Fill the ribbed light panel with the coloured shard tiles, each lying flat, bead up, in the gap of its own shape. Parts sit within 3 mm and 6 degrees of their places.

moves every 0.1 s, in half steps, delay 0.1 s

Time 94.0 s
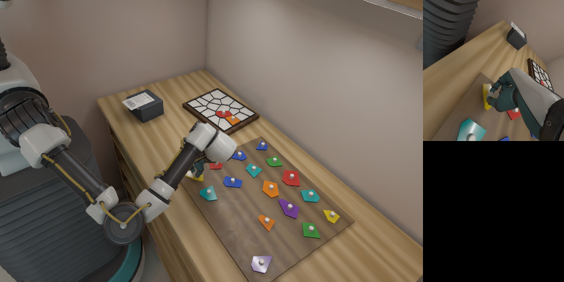C543 R487688411500600500439500580002t515535624i516560626m506544570r490540561l479539556e446660345

R506440521500508500500
R514434547500518500500
R523444578500530500500
R528464600500536500500
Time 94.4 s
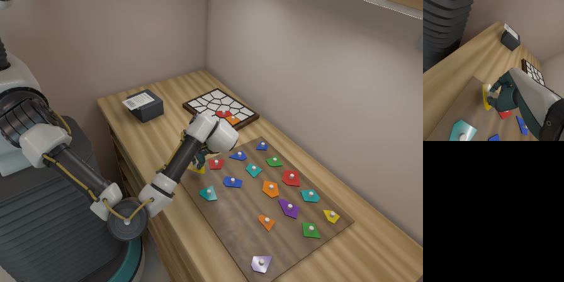C543 R489679415500600500444500583002t515535624i516560626m506544568r490541561l478540555e449659349

R533482609500538500500
R532492612499536498500
R532496615499534498500
R530498619499530498500
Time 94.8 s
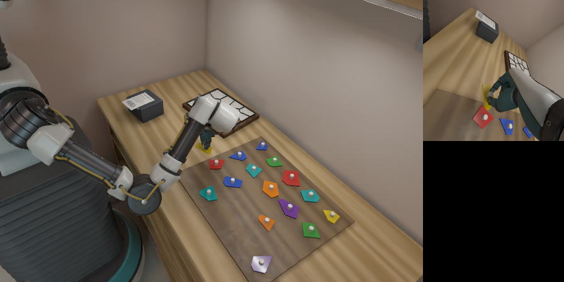C543 R496674438499600500468500595002t515535624i516560626m506544568r490541561l478540555e451668383

R528498620499526498500
R527498621500522497500
R524498624500518497500
R515498623500514497500t501505499l500500499
